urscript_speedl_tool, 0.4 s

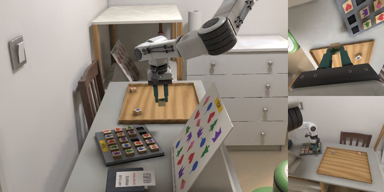R 56 517 1317, 6 99 9, -100 5 5, 29. Base. Camera 660, -1 36 93, 100 3 0

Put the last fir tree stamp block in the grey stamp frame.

speedl(in_tool([0.128, 0.160, 0.085, 0.06, -0.11, -0.53]), a=5)
rq_move(255)
set_base([0.000, 0.000, 0.000])
